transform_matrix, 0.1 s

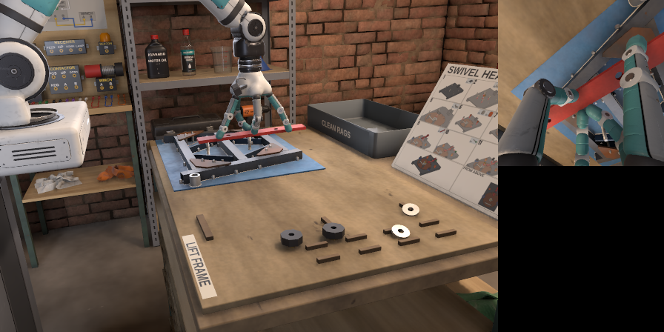R 569 84 123, 0 -1 -100, 2 100 -1, 20, tips 0 -19 142, 95 -31 143, 7 16 141, -8 16 141, -89 -29 145. Base. Camera 256 -935 394, 27 91 -33, 95 -30 -4
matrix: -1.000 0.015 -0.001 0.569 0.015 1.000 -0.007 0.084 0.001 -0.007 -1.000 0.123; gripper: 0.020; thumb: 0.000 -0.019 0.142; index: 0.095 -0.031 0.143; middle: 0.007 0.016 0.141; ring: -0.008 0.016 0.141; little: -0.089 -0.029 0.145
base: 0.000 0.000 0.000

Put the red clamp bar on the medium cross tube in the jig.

matrix: -1.000 0.013 -0.002 0.561 0.013 1.000 -0.001 0.133 0.002 -0.001 -1.000 0.124; gripper: 0.005; thumb: 0.000 -0.002 0.131; index: 0.100 -0.032 0.139; middle: 0.002 0.004 0.133; ring: -0.003 0.004 0.133; little: -0.089 -0.029 0.146
